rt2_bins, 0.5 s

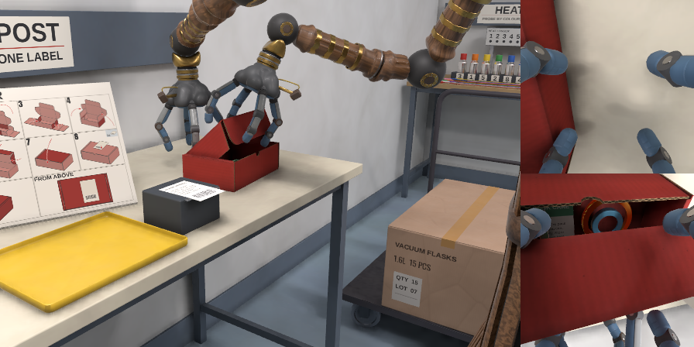R 670 -8 982, 27 34 -90, 56 71 43, 147, tips 0 -84 179, 83 0 179, 0 83 179, -82 0 179. L 827 -6 923, -5 0 -100, 68 73 -3, 109, tips 0 65 179, 65 0 179, 0 -64 179, -64 0 179. Base. Camera -103 1083 1264, 52 -80 -29, -84 -54 0

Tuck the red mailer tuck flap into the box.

0 134 120 133 148 128 100 66 128 129 128 128 128 128 128 128 128 128 128 128 128 128 129 128 128 128 111 128 128 128 128 128 128 128 128 128 128 128 128 128 128 128
